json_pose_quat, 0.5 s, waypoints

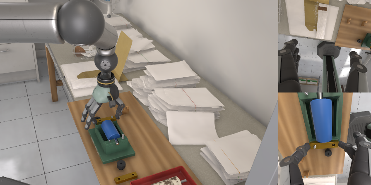R 496 -237 92, -1 -1 -100, -100 7 1, 69, tips 0 -46 145, 23 77 145, 0 41 146, -23 79 144. L 544 133 320, 0 0 -100, 0 -100 0, 126, tips 0 76 145, 23 -74 147, 0 -74 147, -23 -74 147. Base. Camera 174 -1005 726, 43 73 -53, 88 -48 6
{"right": {"position": [0.496, -0.237, 0.092], "rotation": [0.008, 0.682, -0.731, 0.001], "gripper": 0.069, "thumb": [0.000, -0.046, 0.145], "index": [0.023, 0.077, 0.145], "middle": [0.000, 0.041, 0.146], "ring": [-0.023, 0.079, 0.144]}, "left": {"position": [0.544, 0.133, 0.320], "rotation": [0.000, -1.000, 0.000, 0.001], "gripper": 0.126, "thumb": [0.000, 0.076, 0.145], "index": [0.023, -0.074, 0.147], "middle": [0.000, -0.074, 0.147], "ring": [-0.023, -0.074, 0.147]}, "base": [0.000, 0.000, 0.000]}

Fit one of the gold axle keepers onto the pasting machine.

{"right": {"gripper": 0.072, "thumb": [0.000, -0.047, 0.145], "index": [0.023, 0.077, 0.146], "middle": [0.000, 0.042, 0.146], "ring": [-0.023, 0.078, 0.145]}}
